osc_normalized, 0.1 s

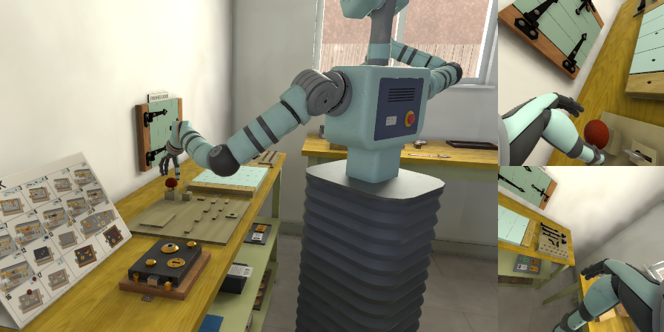R 367 -424 415, -1 0 -100, 100 0 -1, 81, tips 13 -10 103, 18 89 104, 3 90 105. L 534 427 93, 0 0 -100, -98 -18 0, 68, tips 13 2 105, 20 -79 106, 5 -79 106. Base. Camera -632 953 478, 77 -59 -27, -60 -80 2

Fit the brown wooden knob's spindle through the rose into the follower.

[0.000, 0.000, 0.000, 0.000, 0.000, 0.000, -1.00, 0.000, 0.000, 0.000, 0.000, 0.000, 0.000, 0.000, 0.000, 0.000, 0.000, 0.000, -0.005, 0.000, 0.000, 0.000, -0.54, 0.000, 0.000, 0.000, 0.000, 0.000, 0.000, 0.000, 0.000, 0.000, 0.000, 0.000, 0.000]
